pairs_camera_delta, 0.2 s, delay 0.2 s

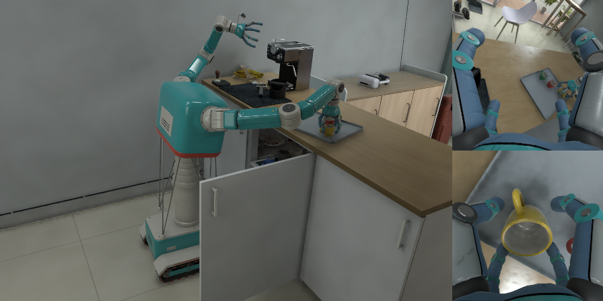R 504 -108 1943, -2 90 44, 75 -28 60, 73, tips 0 -43 123, 43 0 123, 0 43 123, -43 0 123. L 175 -648 2226, 96 28 5, 25 -74 -62, 120, tips 0 67 123, 66 0 123, 0 -66 123, -67 0 123. Base. Camera 1618, 3 -90 -43

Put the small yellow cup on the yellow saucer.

R: position x=+0 y=+5 z=+2 rotation rx=-0.4 ry=-0.4 rz=+0.8 grip=-1 thumb thumb_x=+0 thumb_y=+0 thumb_z=+0 middle middle_x=+0 middle_y=+0 middle_z=+0 ring ring_x=+0 ring_y=+0 ring_z=+0 | L: position x=+0 y=+0 z=+0 grip=+1 thumb thumb_x=+0 thumb_y=+0 thumb_z=+0 index index_x=+0 index_y=+0 index_z=+0 middle middle_x=+0 middle_y=+0 middle_z=+0 ring ring_x=+0 ring_y=+0 ring_z=+0 | base forward=+0 left=+0 turn_left=+0.0
